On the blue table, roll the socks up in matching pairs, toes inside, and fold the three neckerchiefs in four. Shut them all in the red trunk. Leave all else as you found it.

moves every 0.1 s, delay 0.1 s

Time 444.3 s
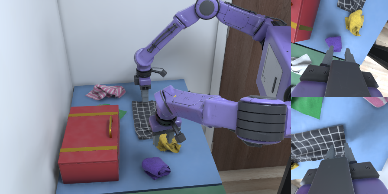C535 R497716556501600499490501599032e559605555 L512689454493597525596499528039e557602376

R502518497
R502517497
R501512498
hold
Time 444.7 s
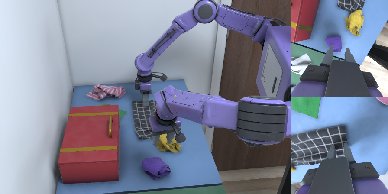C535 R498722555501600499490501599029e558608554 L512689454493597525596499528039e557602376

hold
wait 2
R500501500
R500502500
hold
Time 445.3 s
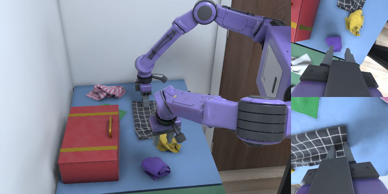C535 R498722555501600499490501599029e558609554 L512689454493597525596499528039e557602376

R500503500
R500503499500500500493
hold
R501503498500500500490
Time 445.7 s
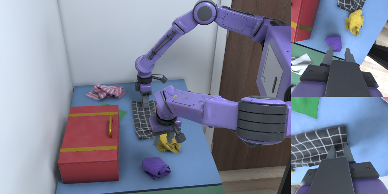C535 R498722555501600499490501599022e558609554 L512689454493597525596500528039e557602376

R501502497
R501502496500500500494
R501503496
R501503496500500500496
